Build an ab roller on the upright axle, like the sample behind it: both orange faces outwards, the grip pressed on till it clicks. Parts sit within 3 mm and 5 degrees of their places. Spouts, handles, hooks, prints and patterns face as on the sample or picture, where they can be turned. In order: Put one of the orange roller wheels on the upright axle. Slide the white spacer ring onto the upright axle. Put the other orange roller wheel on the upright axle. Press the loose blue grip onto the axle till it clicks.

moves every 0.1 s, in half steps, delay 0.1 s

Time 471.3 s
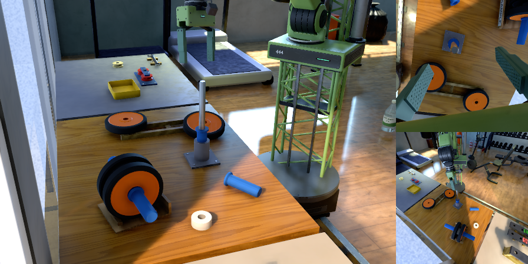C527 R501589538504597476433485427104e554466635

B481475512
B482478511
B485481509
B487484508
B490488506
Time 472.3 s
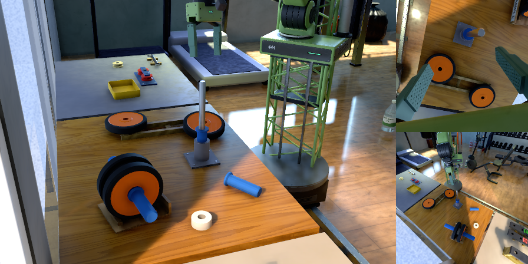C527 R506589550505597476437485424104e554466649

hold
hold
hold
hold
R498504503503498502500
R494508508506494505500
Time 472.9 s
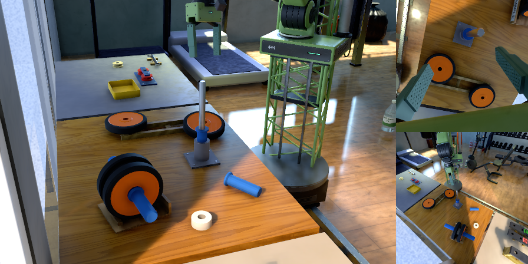C527 R506589550505597476437485424104e554467648

R491514516508488509500
R486520522513484512500
R481526528520480517500
R477530530522476521500
R475530533522474521500
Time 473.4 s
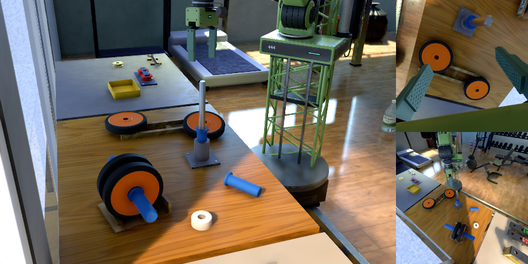C527 R502594555496599489450488414104e554469646

R475528533523474520500
R475530533523476520500
R476528532522476521470
R474524531522476521500
R474526531524474521500
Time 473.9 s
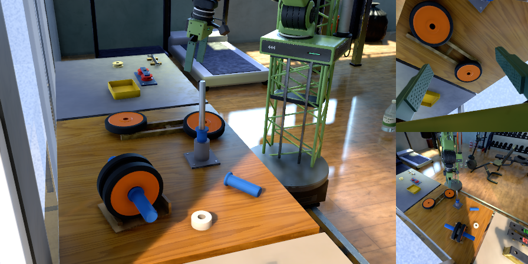C527 R495602565478597506474500404100e555472641

R474528531524474521500
R475526529523476520500
R474524531523476520500
R473524529523474520500
R474524528523474520500
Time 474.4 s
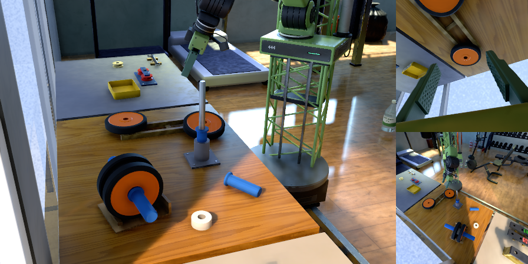C527 R489609572460590517493516402074e556475637

R475524526523474520500
R475524526523474520500
R475524526523476520500
R473522525523476520500
R473522525523474520500
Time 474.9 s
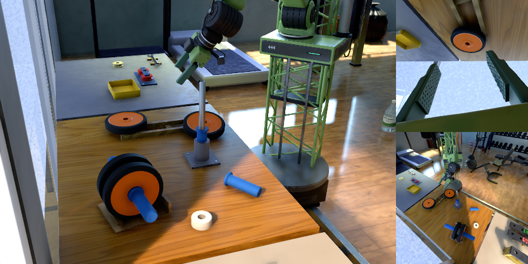C527 R482615579440577523512537408074e555480633

R475522526524474518500
R475522523524474518500
R473522522523474520500
R475524523521474518500
R476524522521474518500
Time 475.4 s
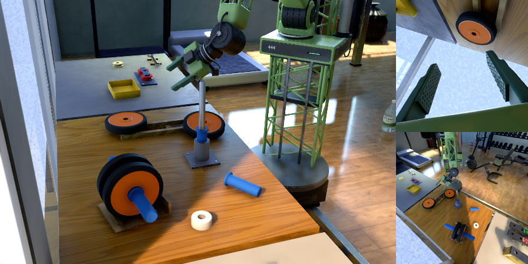C527 R475621586423560521525559423074e553486628

R476522522523474520500
R476522522524474518500
R476522522522474517500
R476520522521474518500
R479524522521472518500
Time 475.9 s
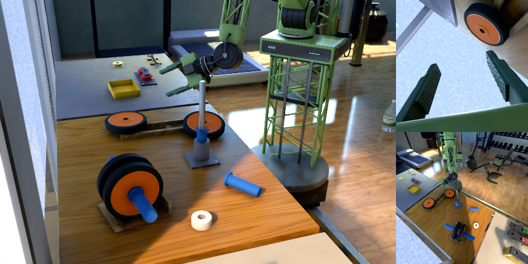C527 R468627592410542511530577444074e547494625

R480526520521472518500
R480522520521472518500
R477524520521472518500
R477524520521472518500
R482526521521474518500
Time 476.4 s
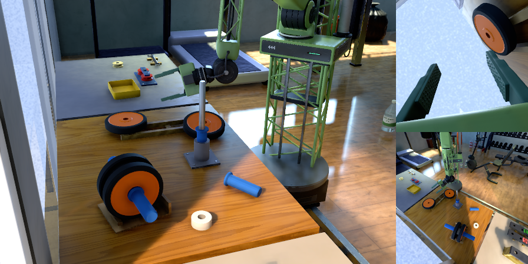C527 R462634598404525491526592472074e534507623

R483524520520472517500
R483526520520472517500
R482526521520472517500
R484524518518474516500
R488520516514478515500
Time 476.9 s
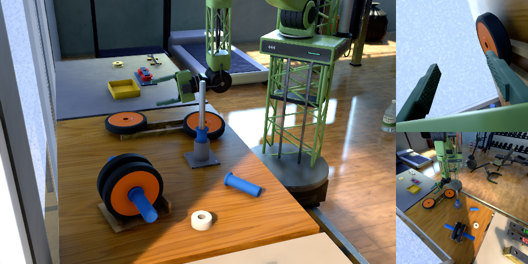C527 R458640602405514472516598493074e522516626

R492514511510484510500
R494510505508490506500
hold
hold
R500500500
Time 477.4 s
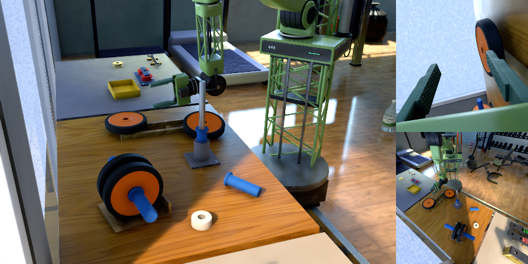C527 R455644605408509461508600504074e513522629

hold
R500502500
R498510499
R492520497
R485538494
R480550490
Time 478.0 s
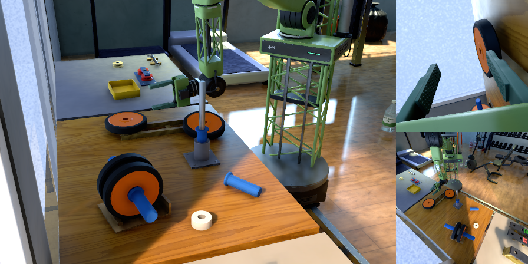C527 R454647605408509461508600504074e511527628

R476550489
R474538488
R473522489
R470508487
R470500487
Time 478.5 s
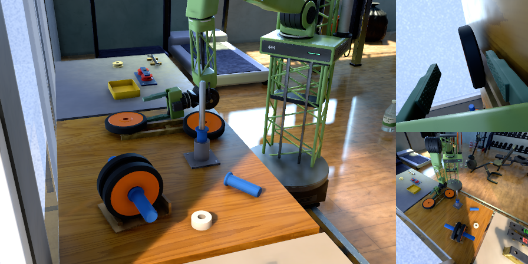C527 R448657602408509461508600504074e507535627

R470500487
R470500487
R470500487
R474500488
R479500492500500500460
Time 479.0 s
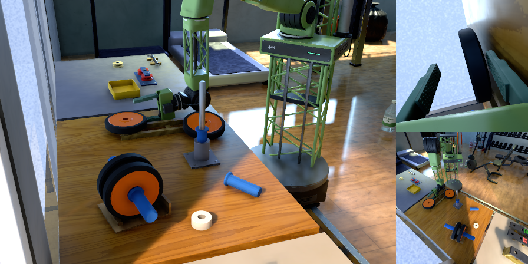C527 R440657598408509461508600504074e504536630

R488500496501500498460
R494502498502500494460
R498500499503500492460
R498498499503500492460
R498500499501500496460
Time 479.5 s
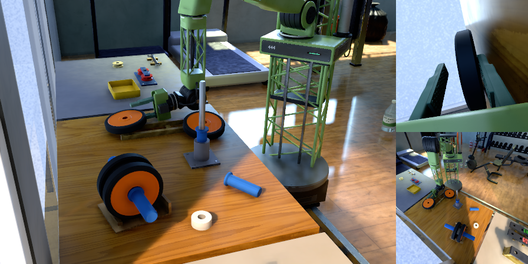C527 R437657597409513461512599505040e504534631

R500500500
hold
hold
hold
hold
R500488500
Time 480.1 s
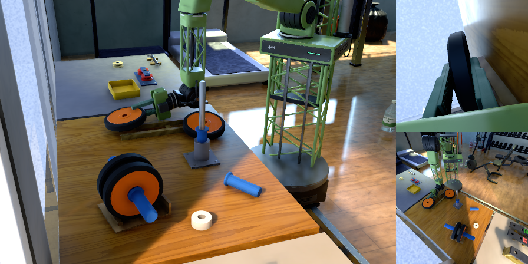C527 R437657597409515461514599506026e504533632

R500476500502500501500
R504468498506498502500
R510468493511498506500
R517466488517498510500
R523466482525496514500
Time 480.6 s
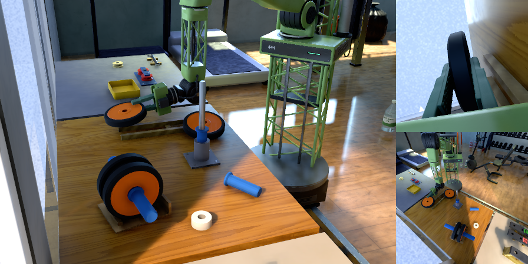C527 R438650596409515461511599512026e507526632

R526464479530496517500
R528460476531496519500
R529462475533496520500
R531462476534494518500
R532462474534494518500
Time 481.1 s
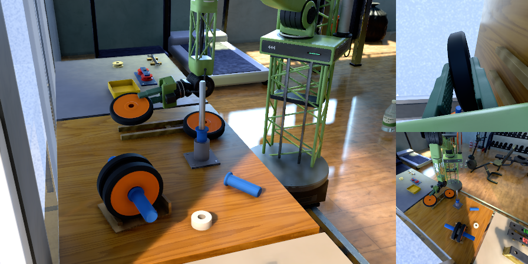C527 R445641591409512461496593537026e514520629

R532462474533496520500
R531466473533496520500
R531464473533496520500
R532462474533494520500
R533466473533494520500
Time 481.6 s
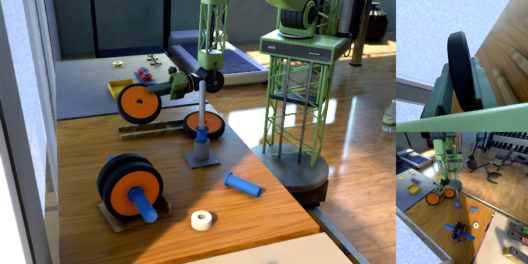C527 R453632584409508460479574564026e524513626

R532468471533496520500
R532466471533496520500
R533466470533496520500
R532468471533496520500
R532468471533496520500
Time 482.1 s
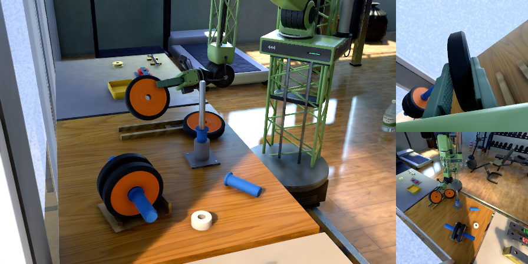C527 R462622576409505458465545582026e533507624

R533466473533496520500
R533466473533496520500
R535468471533494520500
R532470471533496520500
R532468471534496521500
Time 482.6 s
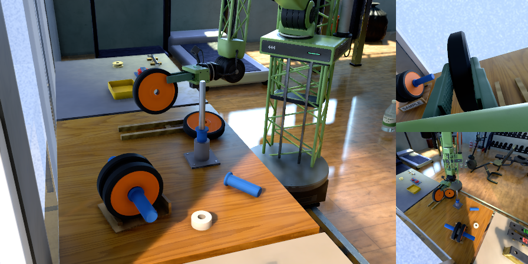C527 R472613567411501455455507589026e544500622

R533468470534496521500
R533468473533496520500
R535470471533496520500
R535470471533494520500
R533470470533496520500
